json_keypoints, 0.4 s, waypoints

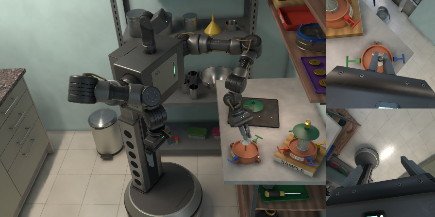R 376 -401 318, 0 0 -100, 0 -100 0, 110. L 567 54 129, 54 -25 -80, -42 -91 0, 14. Base. Camera 1011 -1126 1321, -49 61 -62, 81 57 -9
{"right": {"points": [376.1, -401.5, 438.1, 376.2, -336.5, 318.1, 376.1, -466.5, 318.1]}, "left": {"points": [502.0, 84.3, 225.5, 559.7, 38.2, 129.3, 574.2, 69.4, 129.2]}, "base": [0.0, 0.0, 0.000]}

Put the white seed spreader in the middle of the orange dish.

{"right": {"points": [376.5, -401.8, 437.8, 376.6, -336.8, 317.8, 376.4, -466.8, 317.8]}, "left": {"points": [500.5, 83.4, 172.4, 560.8, 40.3, 76.9, 572.8, 67.0, 77.0]}, "base": [0.2, 0.0, 0.000]}
